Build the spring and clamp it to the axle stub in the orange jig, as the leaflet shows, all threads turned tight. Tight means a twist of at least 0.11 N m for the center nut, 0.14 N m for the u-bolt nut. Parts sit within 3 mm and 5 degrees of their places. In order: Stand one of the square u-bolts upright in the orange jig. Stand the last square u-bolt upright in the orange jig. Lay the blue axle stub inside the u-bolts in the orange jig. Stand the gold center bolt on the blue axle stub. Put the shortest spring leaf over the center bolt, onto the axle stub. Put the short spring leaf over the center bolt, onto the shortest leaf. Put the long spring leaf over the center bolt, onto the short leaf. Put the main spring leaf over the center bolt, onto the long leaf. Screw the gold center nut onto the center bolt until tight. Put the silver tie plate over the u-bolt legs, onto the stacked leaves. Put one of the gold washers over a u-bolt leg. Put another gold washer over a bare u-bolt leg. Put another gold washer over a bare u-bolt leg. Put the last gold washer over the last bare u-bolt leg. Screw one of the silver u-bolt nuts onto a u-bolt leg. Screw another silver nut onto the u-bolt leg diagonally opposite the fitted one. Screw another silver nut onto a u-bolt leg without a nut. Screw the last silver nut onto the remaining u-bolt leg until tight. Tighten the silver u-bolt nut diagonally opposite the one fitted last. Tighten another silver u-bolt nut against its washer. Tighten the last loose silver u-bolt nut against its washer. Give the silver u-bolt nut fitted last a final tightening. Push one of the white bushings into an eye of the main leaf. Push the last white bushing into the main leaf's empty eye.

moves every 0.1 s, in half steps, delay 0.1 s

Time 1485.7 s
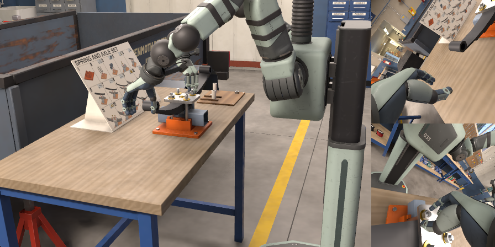C520 R501612647502600497541496409016t512519605i513559605m505536561r491534555e550541688 L465598546499600500582501442040t537478603i517425605m506425607r489426602e539513545

R505500503500488500500
R505498503500496500500
hold
hold
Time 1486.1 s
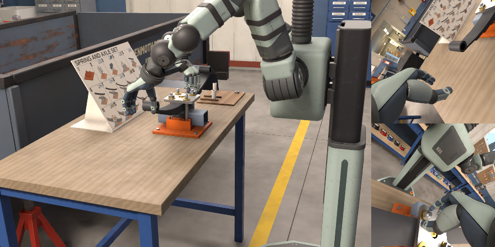C520 R501613647503600497563496423016t512519605i513559605m505536562r491534555e548540682 L465598546499600500582501442040t537478603i517425605m506425607r489426602e539513545

R502502501500486500500t501502500i500499500
R503504502500476500500t501506500i500495500
R503502499500482500500t500506500
Rt500505500i500495500
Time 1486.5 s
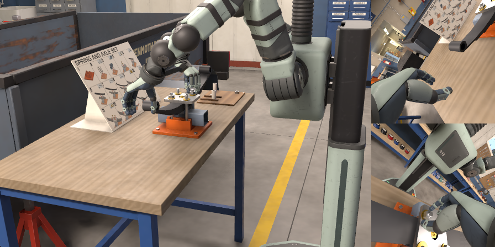C520 R501613647504600497570496429014t513521605i513558605m505536562r491534555e546540679 L465598546499600500582501442040t537478603i517425605m506425607r489426602e539513545

Rt500505500i500495500
R505500503500502500500t500500499i500495500
R503500502500510500500t501506498i501493498
R502498501500524500500t501513496i502487495m500500498r500500498
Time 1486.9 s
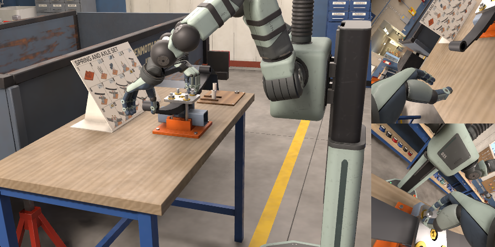C520 R501614647504600497572496431008t513525605i513554606m505536562r491534555e546540678 L465598546499600500582501442040t537478603i517425605m506425607r489426602e539513545

R502500501499560502500t502520494i503483493m500500497
R504500500499594502500r500500497e551532613
R506500502500612500500m500500497
R503500502500616500500t503519493m500500497r500500498
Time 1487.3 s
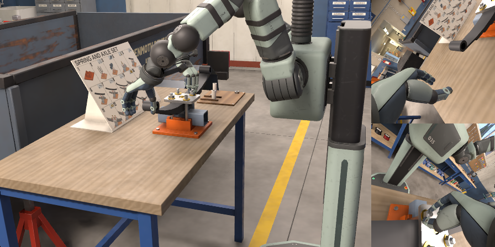C520 R501614647502600497538496408006t512526604i514552605m505536560r491534553e552543693 L464598546499600500582501442040t537478603i517425605m506425607r489426602e539513545

R503500499500616500500r500500498
R502498497500616500500
R502498497500616500500i502483494m500500497r500500498
R501500498499614502500e519484500
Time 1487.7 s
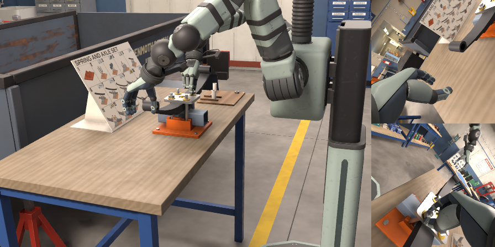C520 R502614647499600498456498410005t511527604i514552605m505537557r491534551e567548709 L465598546499600500582501442040t537478603i517425605m506425607r489426602e539513545

R501500498499610502500t505518494r500501498
R499498497500604500500m500501498r500501498
R499498497500572500500
R499498497501532503500
